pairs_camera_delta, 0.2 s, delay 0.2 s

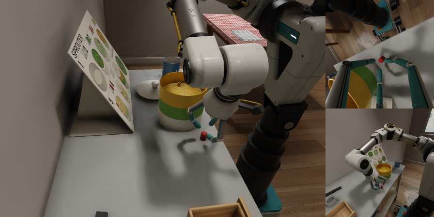R 128 57 674, -5 46 89, -74 58 -34, 31, tips 0 -22 200, 20 11 199, -19 11 199. Camera 1336, 6 -81 -58

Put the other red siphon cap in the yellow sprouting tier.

position x=-2 y=+21 z=+27 grip=+1 thumb thumb_x=+0 thumb_y=+0 thumb_z=+0 index index_x=+0 index_y=+0 index_z=+0 middle middle_x=+0 middle_y=+0 middle_z=+0
